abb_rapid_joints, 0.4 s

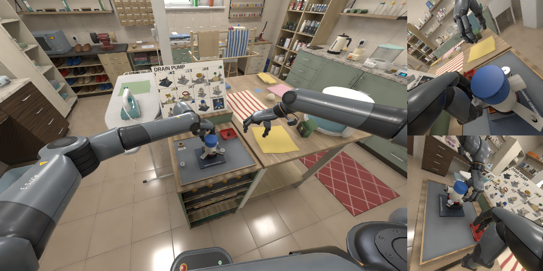R joints 57 88 -63 104 117 -48 -39, 570 -307 166, 1 1 -100, 55 84 1, 70, tips 16 3 124, 27 90 125, 6 90 125, -13 40 67. L joints 69 32 -73 85 75 -47 2, 613 -78 100, 0 1 -100, -43 90 1, 16, tips 18 -33 123, 25 -66 124, 6 -64 124, -13 -40 63. Torso joints 703. Base. Head -6 46. Camera 130 -9 619, 70 -8 -71, -11 -99 0
T_ROB_R: MoveAbsJ [56.8,88.2,-62.8,103.8,116.7,-47.7,-38.8], vmax, fine, tool0;
T_ROB_R: g_MoveTo 69.9;
T_ROB_R: Set_thumb [16.4,3.5,123.6];
T_ROB_R: Set_index [27.5,89.8,124.5];
T_ROB_R: Set_middle [5.6,89.9,124.5];
T_ROB_R: Set_ring [-13.1,40.3,66.6];
T_ROB_L: MoveAbsJ [69.2,31.8,-73.2,84.6,74.6,-46.7,1.7], vmax, fine, tool0;
T_ROB_L: g_MoveTo 15.9;
T_ROB_L: Set_thumb [18.4,-32.6,122.5];
T_ROB_L: Set_index [25.3,-65.9,123.9];
T_ROB_L: Set_middle [5.6,-64.0,124.0];
T_ROB_L: Set_ring [-13.2,-40.4,63.4];
Set_torso [702.7];
Set_base [0.0,0.0,0.0];
Set_head [-6.4,45.5];

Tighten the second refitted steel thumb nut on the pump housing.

T_ROB_R: MoveAbsJ [56.8,88.1,-62.7,103.6,116.8,-47.8,-38.9], vmax, fine, tool0;
T_ROB_R: g_MoveTo 69.7;
T_ROB_R: Set_thumb [16.5,3.5,123.6];
T_ROB_R: Set_index [28.0,89.9,124.5];
T_ROB_R: Set_middle [5.6,90.1,124.5];
T_ROB_R: Set_ring [-13.2,40.3,66.7];
T_ROB_L: MoveAbsJ [72.7,19.7,-63.6,58.6,103.2,-66.6,-58.5], vmax, fine, tool0;
T_ROB_L: g_MoveTo 0.3;
T_ROB_L: Set_thumb [17.3,-50.0,116.8];
T_ROB_L: Set_index [24.3,-57.1,122.0];
T_ROB_L: Set_middle [5.6,-53.3,120.3];
T_ROB_L: Set_ring [-13.2,-40.4,58.5];
Set_head [-6.5,45.5];
